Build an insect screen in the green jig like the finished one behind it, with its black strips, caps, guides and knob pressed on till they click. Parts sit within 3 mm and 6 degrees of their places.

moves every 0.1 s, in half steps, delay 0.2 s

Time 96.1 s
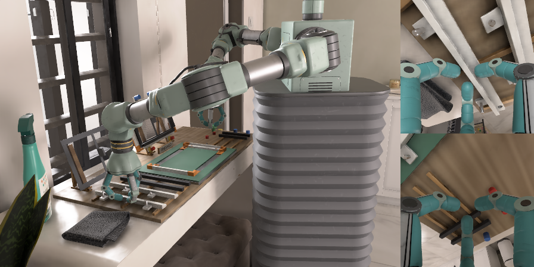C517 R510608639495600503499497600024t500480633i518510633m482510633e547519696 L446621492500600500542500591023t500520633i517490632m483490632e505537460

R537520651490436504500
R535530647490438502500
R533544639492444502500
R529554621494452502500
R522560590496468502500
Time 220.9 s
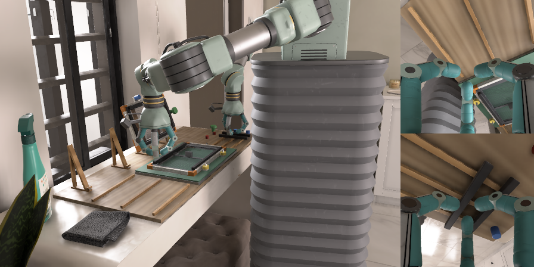C517 R532618640500600500542500591025t500480633i517510633m482510632e563515685 L463594505500600500410500543023t500519633i516490633m483490633e497523443

L473490453
hold
hold
hold
hold
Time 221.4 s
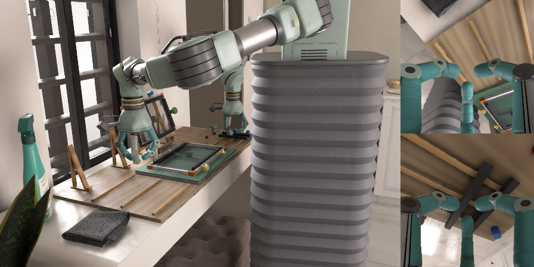C517 R532618640500600500542500591025t500480633i517510633m482510632e563515685 L456592493500600500410500543023t500519633i516490633m483490633e500521438

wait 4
R506504500
R508512498
R508518498502500500500
R504518498
R502516500
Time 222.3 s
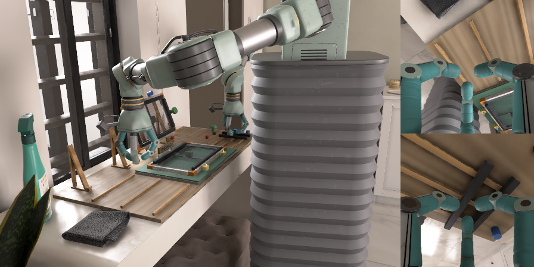C517 R532620640500600500542500591025t500480633i517510633m482510632e563516685 L456592493500600500410500543023t500519633i516490633m483490633e500521438

R502510500 L502498500
hold
hold
hold
Rt500505500i496498500m503498500
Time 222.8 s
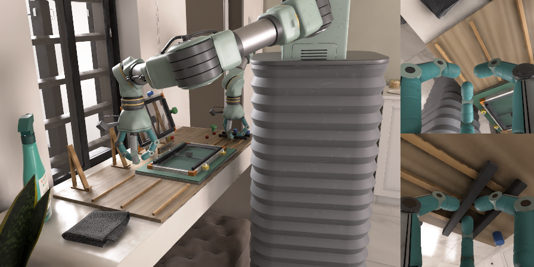C517 R533623640500600501542499591025t500480633i517510633m482510632e562518685 L455592493500600500410500543023t500519633i516490633m483490633e500521439

Rm504497500
Rt500505500i496498500
Rt500499500i500499500m504497500
Rm505497500
Rt500499499i500500499
Rt500502498i497499498m502499498
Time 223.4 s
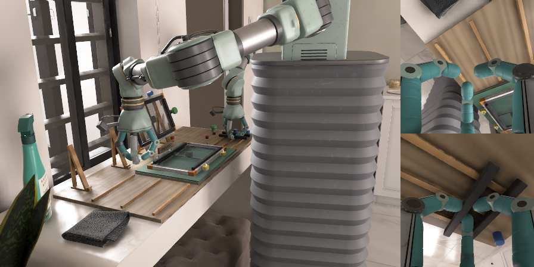C517 R533623640500600501542499591018t500482633i515509633m486508633e562518685 L456592493500600500410500543023t500519633i516490633m483490633e500521439

Rt500507496i492496495m505497495
Rt500510495i489493493m509494492
R502498498t500510495i490493493m510493492
R502496498m508492493
R502486498t500510494i496493496m504492495
